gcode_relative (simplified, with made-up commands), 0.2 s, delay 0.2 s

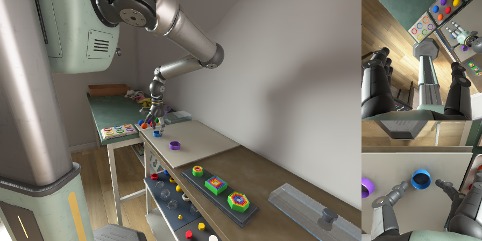R 415 -150 48, 1 1 -100, 64 77 2, 59, tips 0 -39 145, 23 102 129, 0 38 147, -23 103 129. L 394 116 441, 0 0 -100, 0 -100 0, 126, tips 0 76 145, 23 -74 147, 0 -74 147, -23 -74 147. Camera -372 -467 435, 91 21 -36, 24 -97 4

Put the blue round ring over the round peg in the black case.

T1 G91 G1 X-0.4 Y0.4 Z-4.1 A0.0 B0.0 C0.0 S59.8
